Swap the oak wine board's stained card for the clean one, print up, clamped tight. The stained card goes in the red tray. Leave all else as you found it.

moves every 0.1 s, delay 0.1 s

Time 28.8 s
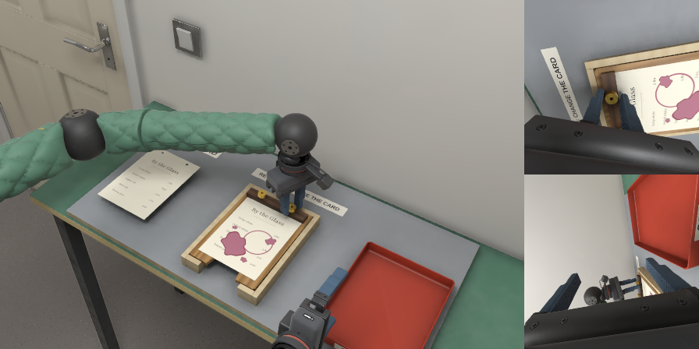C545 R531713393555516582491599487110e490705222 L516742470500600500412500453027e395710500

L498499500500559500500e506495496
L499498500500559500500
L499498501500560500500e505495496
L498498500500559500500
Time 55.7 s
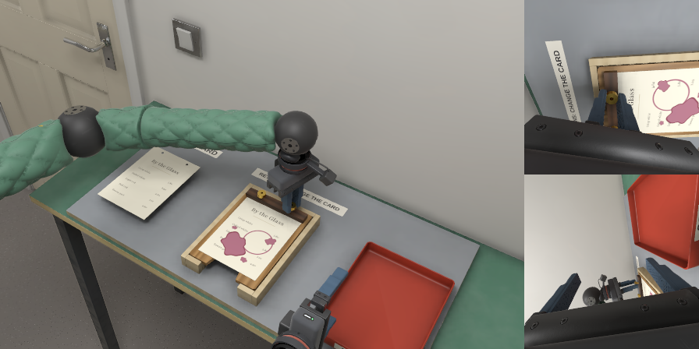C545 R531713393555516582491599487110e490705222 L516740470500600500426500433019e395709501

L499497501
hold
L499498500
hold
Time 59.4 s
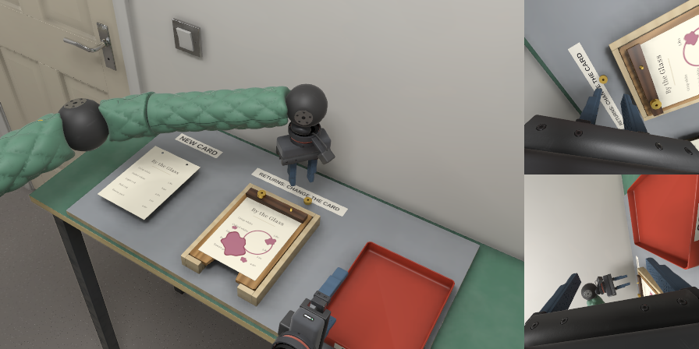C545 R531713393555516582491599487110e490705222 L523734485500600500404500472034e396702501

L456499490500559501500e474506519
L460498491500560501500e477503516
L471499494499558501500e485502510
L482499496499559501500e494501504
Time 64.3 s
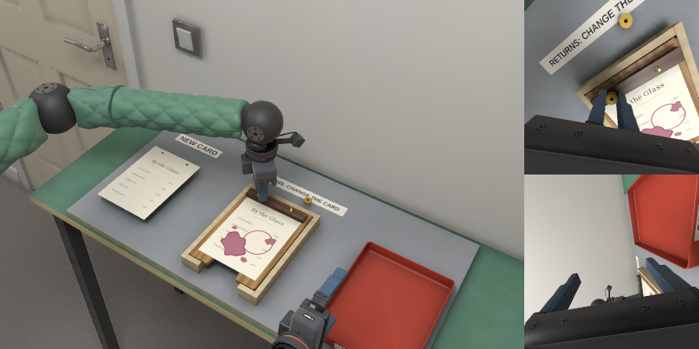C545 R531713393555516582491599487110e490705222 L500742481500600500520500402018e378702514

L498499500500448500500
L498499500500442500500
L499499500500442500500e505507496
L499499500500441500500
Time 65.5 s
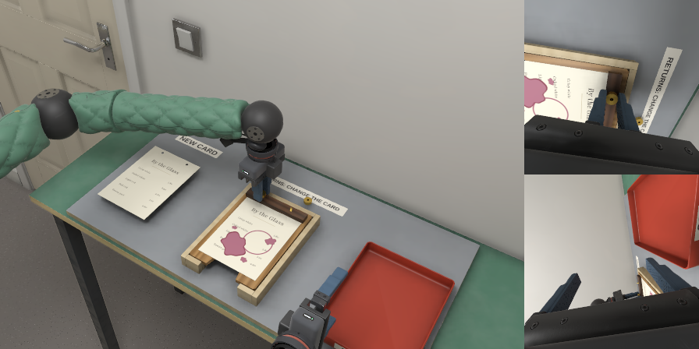C545 R531713393555516582491599487110e490705222 L500742481500600500553500585018e378706513

L498499500500440500500e506505496
L498498500500441500500
L499498500500440500500
L499498500500440500500e506508495
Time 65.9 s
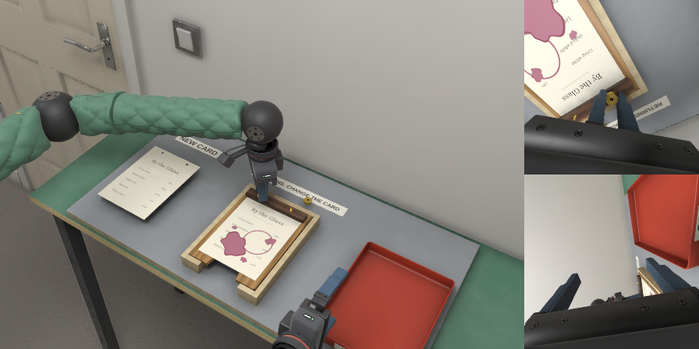C545 R531713393555516582491599487110e490705222 L500742481500600500483500599018e378707513

L498499500500441500500
L498498500500441500500e507507495
L498498500500441500500
L498498500500440500500e507507495
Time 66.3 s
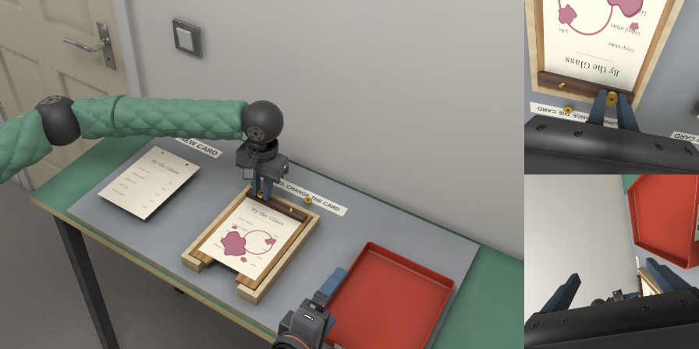C545 R531713393555516582491599487110e490705222 L500742481500600500410500544018e379710512

L498499500500441500500
L498499500500441500500
L498498500500442500500e506507495
L498499500500454500500
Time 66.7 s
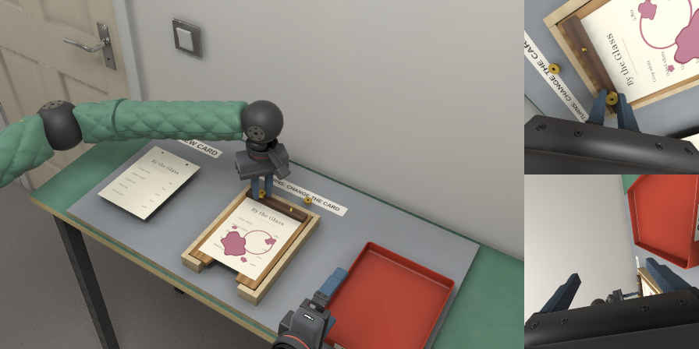C545 R531713393555516582491599487110e490705222 L500742481500600500407500463018e379713512

L498499500500466500510
L498499500500482500509
hold
L499498500500499500500
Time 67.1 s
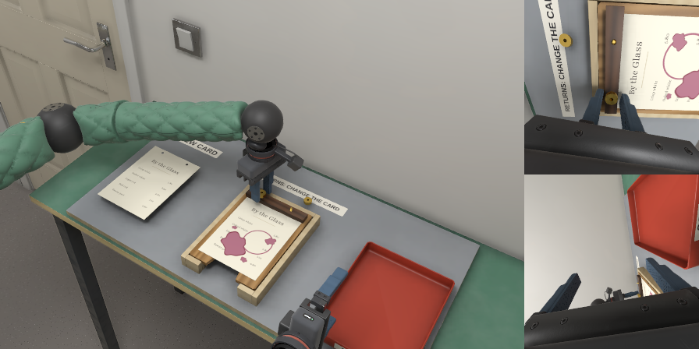C545 R531713393555516582491599487110e490705222 L500742481500600500430500429029e380715511

hold
hold
hold
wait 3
L498498500500511499500
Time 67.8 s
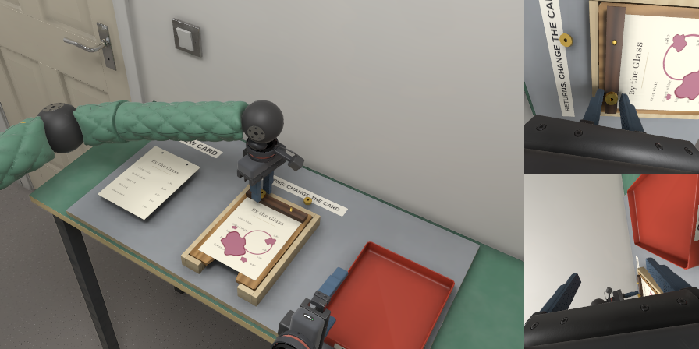C545 R531713393555516582491599487110e490705222 L500742481500600500430500428027e380715511

L498498500500524499500e504493499
L499499499500540500500e501469503
L499498500500552500500e502463503
L498497501500557500500
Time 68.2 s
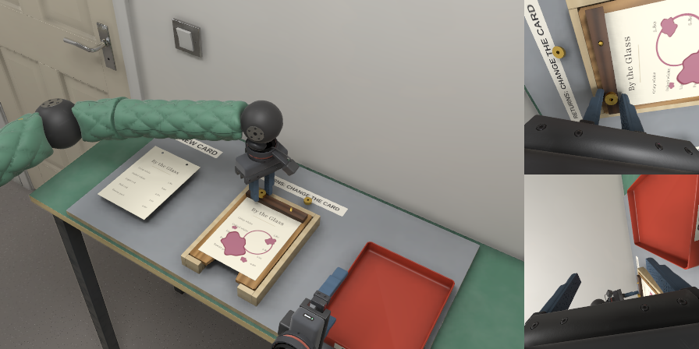C545 R531713393555516582491599487110e490705222 L500742481500600500412500453027e379709512

L498499501500559500500e504493498
L499499500500559500500
L499498501500560500500
L498499500500560500500e505499497
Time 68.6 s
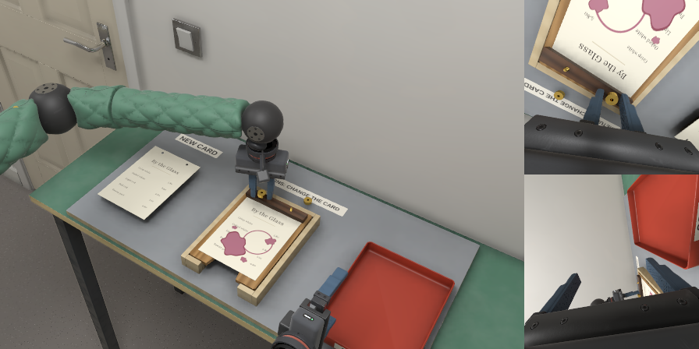C545 R531713393555516582491599487110e490705222 L500742481500600500405500532027e378702514

L498499500500559500500
L498498500500559500500
L499498499499559500500e507500496
L499498500500560500500
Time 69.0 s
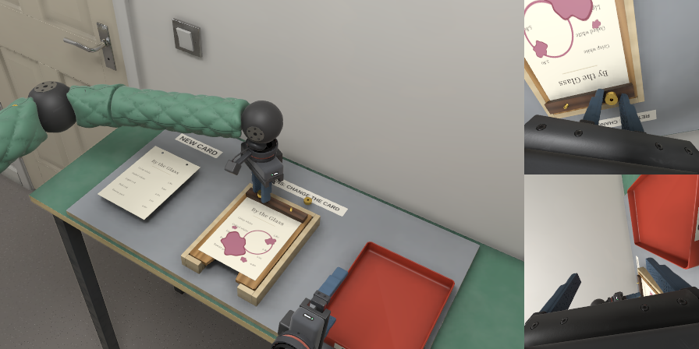C545 R531713393555516582491599487110e490705222 L500742481500600500460500592027e378701514

L499498500500560500500
L498499500500559500500e504502497
L498499500500559500500
L498498500500558500500e505497497
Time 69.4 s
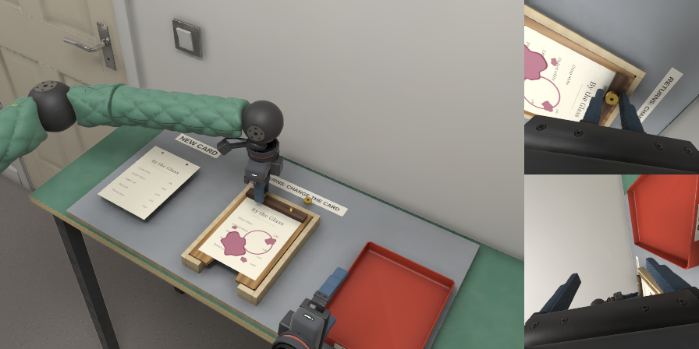C545 R531713393555516582491599487110e490705222 L500742481500600500542500591027e378701514

L499499500500559500500
L499498500500560500500
L499498500500558500500e506503496
L498498500500560500500
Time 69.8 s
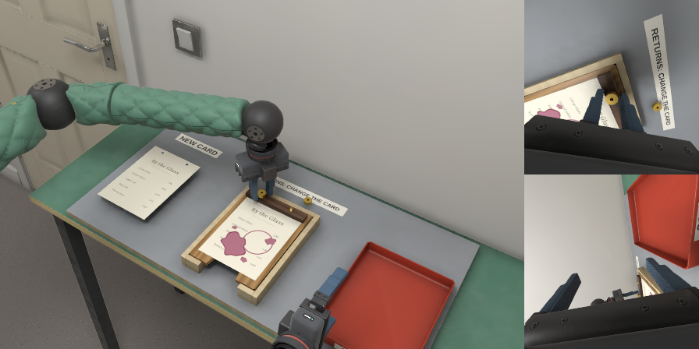C545 R531713393555516582491599487110e490705222 L500742481500600500595500530027e378700514

L498498500500560499500e506499497
L498500500500559500500
L499498501500559500500e505498497
L499498500500560500500
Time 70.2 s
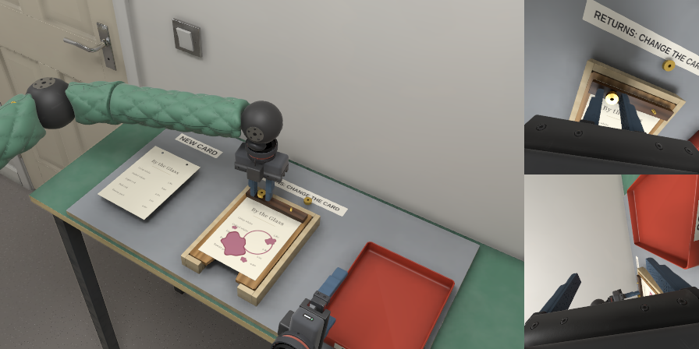C545 R531713393555516582491599487110e490705222 L500742481500600500587500450027e377699514

L498498500500557500500
L498498500500546500500
L498499500500534500500e507501496
L499499500499518500500
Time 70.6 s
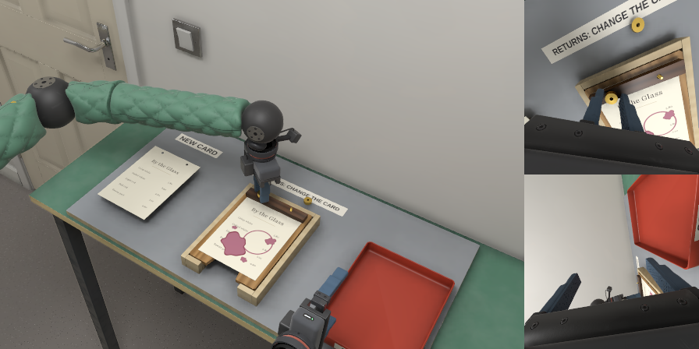C545 R531713393555516582491599487110e490705222 L500742481500600500533501405027e378698514

hold
L498500500500501500500
L499499500500500499473
L499498500
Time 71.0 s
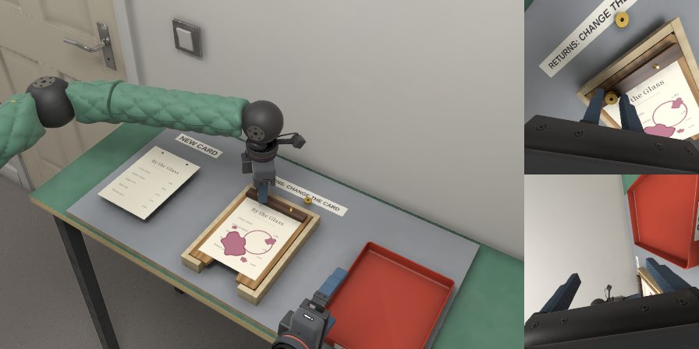C545 R531713393555516582491599487110e490704222 L500742481500600500510500401027e378698514

L498498500500500500500
L498498500
L498498500500498500500
L499498500500489500500
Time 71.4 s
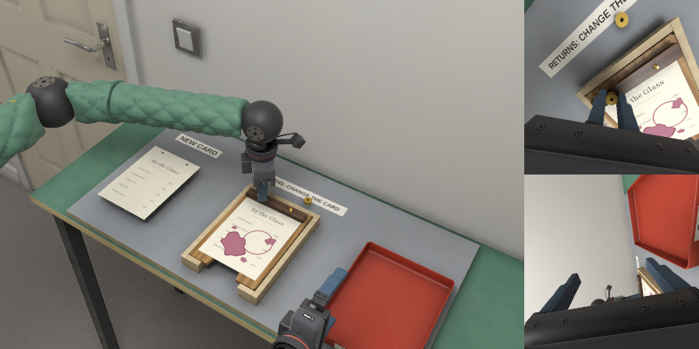C545 R531713393555516582491599487110e490704222 L500742481500600500510500401019e377698514

L499498500500477500500
L498498500500461500500e507503496
L498498500500449500500
L498498500500442500500e507503496
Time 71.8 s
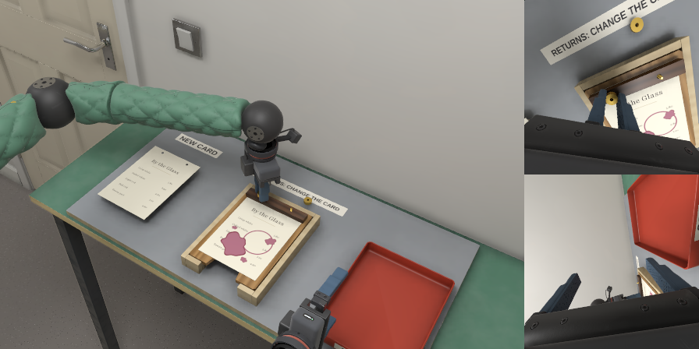C545 R531713393555516582491599487110e490704222 L500742481500600500532500405019e377699514

L499498500500441500500
L499498500500440500500e507501496
L498498500500441500500
L498498500500442500500
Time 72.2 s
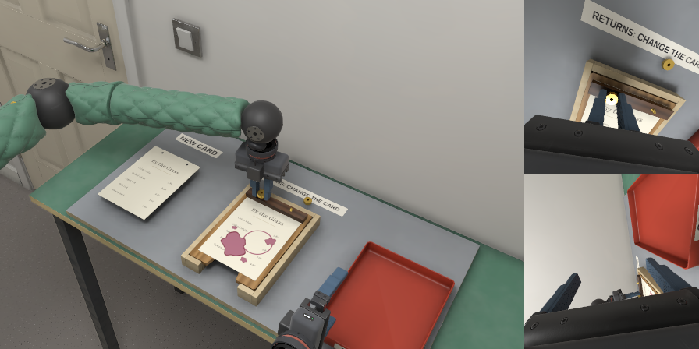C545 R531713393555516582491599487110e490704222 L500742481500600500595500467019e377699514

L499498500500441500500e506506496
L499498500500441500500
L499498500500440500500e506503496
L498498500500441500500
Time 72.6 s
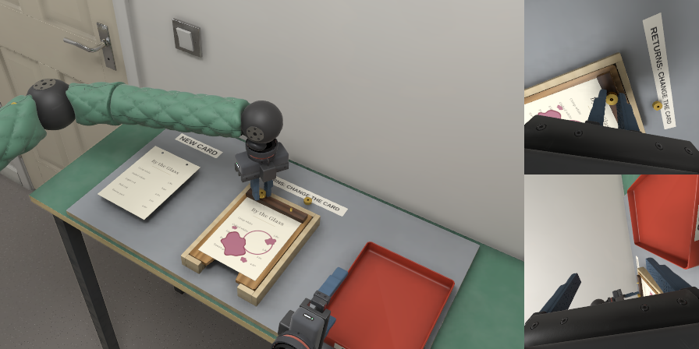C545 R531713393555516582491599487110e490705222 L500742481500600500588500548019e378700514

L498498500500442500500
L498498500499440500500e507505496
L499498500500440500500
L499498500500442500500
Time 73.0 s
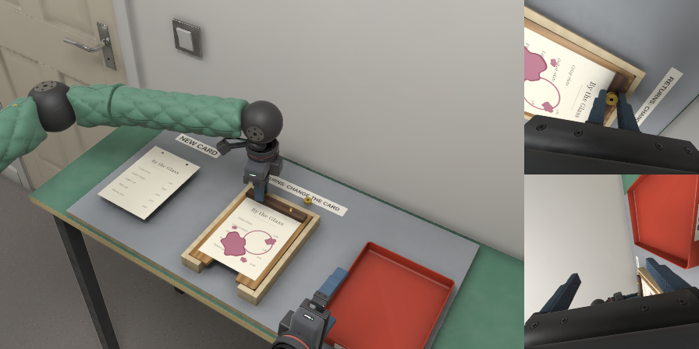C545 R531713393555516582491599487110e490705222 L500742481500600500523500597019e378701514

L499498500500440500500e506503496
L498498501500440500500
L498498501500441500500
L498498500500442500500e506506496
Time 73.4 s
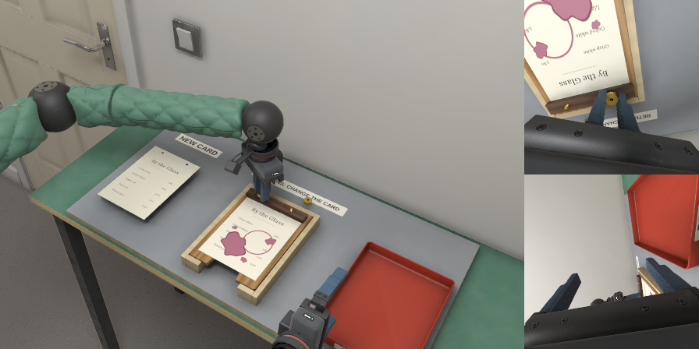C545 R531713393555516582491599487110e490705222 L500742481500600500452500588019e378701514

L499498500500441500500
L498498500500440500500e506505496
L498498500500440500500
L498498500500440500500e507503496
